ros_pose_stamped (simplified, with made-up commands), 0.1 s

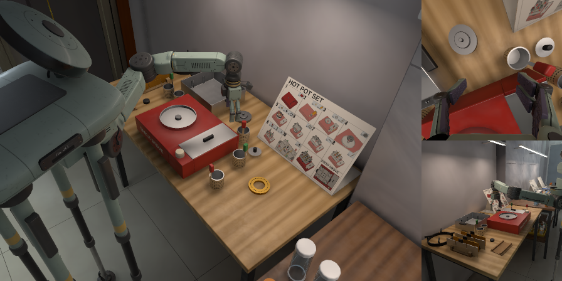R 751 -210 115, -1 0 -100, -69 -72 1, 96. Base. Camera -312 -804 1080, 61 40 -68, 55 -83 0
pose: {position: {x: 0.7515, y: -0.2105, z: 0.1153}, orientation: {x: 0.927, y: -0.374, z: -0.003, w: 0.003}}
gripper: {position: 0.0963}
base: {forward: 0.0000, left: 0.0000, turn_left: 0.000}

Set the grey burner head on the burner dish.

pose: {position: {x: 0.8127, y: -0.2107, z: 0.0923}, orientation: {x: 0.899, y: -0.438, z: 0.003, w: 0.002}}
